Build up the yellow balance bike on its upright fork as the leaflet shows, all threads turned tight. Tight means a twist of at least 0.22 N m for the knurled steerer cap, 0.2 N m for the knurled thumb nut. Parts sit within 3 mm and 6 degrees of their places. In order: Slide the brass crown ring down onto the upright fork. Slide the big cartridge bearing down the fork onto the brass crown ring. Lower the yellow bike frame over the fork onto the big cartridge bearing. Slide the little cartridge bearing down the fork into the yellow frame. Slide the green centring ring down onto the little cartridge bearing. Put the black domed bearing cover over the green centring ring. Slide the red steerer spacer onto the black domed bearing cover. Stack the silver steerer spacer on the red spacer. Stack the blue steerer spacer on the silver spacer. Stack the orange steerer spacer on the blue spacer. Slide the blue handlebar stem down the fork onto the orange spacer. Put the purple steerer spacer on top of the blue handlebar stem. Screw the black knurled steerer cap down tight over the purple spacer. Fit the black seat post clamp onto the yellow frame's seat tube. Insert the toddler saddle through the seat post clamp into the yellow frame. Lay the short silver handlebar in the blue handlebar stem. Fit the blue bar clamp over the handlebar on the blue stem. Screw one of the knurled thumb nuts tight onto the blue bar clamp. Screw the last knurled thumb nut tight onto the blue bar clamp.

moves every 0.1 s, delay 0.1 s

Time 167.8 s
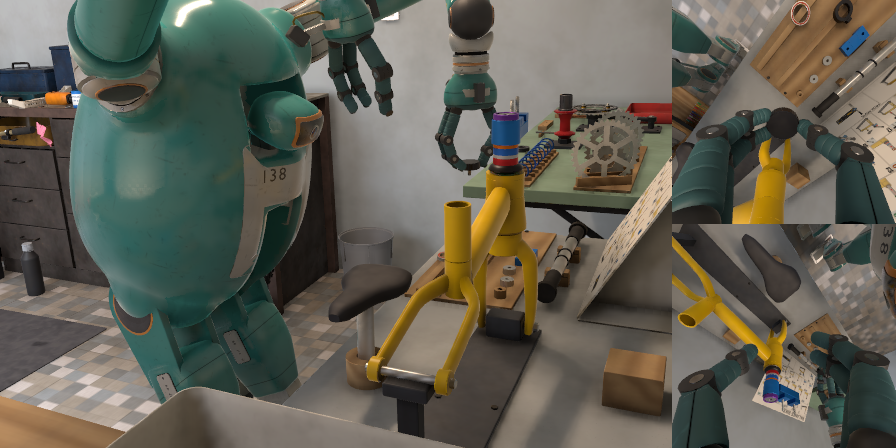C517 R509534493525596512457500590058t500462645i512537647m488537647e459480420 L553567547500600500597500526026t500522645i512479646m488480646e552487619

L485444500500481501500
L489447491501479501500
L495452479501476501500
L506466464501476500500e504477464
L516481452500477500500
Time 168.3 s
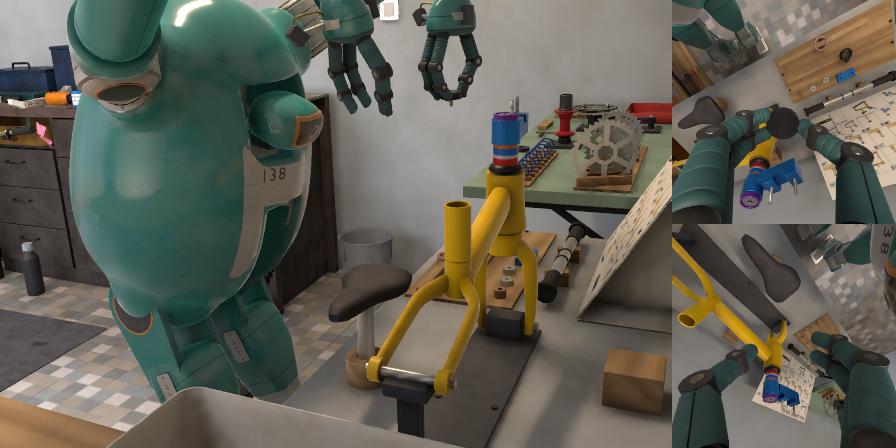C517 R509534493525596512457500590058t500462645i512537647m488537647e459480420 L546537544499600500579501561026t500522645i512479646m488480646e547476618

L521492446500479500500
L522499445500481500500
L522501447500482500500
L521502452500484500500
L515507466499488499500
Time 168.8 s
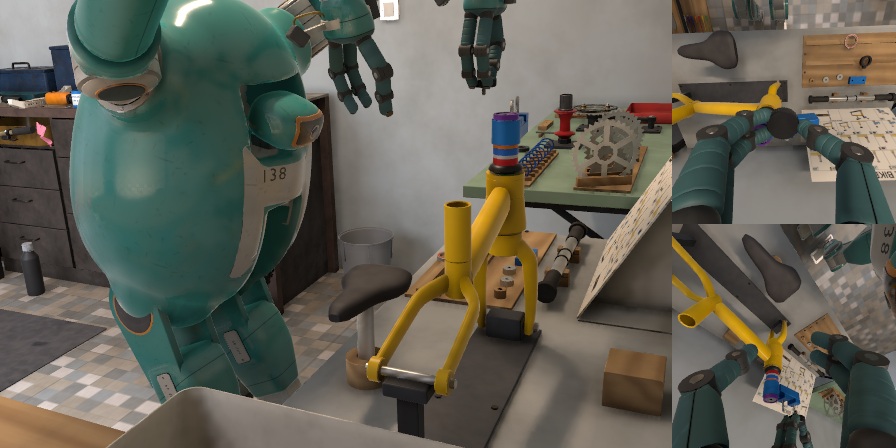C517 R509535493525596512457500590058t500462645i512537647m488537647e459480420 L555532515499600501549500587026t500522645i512479646m488480646e550470589

L509511480499493499500
L505508492
hold
hold
hold
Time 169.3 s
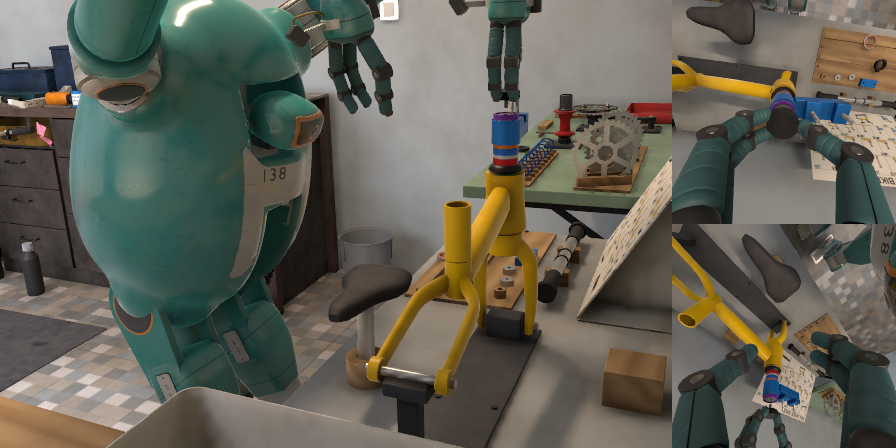C517 R509534493525596512457500590058t500462645i512537647m488537647e459480420 L560535505499600500538500592026t500522645i512479646m488480646e551472579

L499503500498500499500
L499506500497500499500
L500507501
L500506501
L500506500
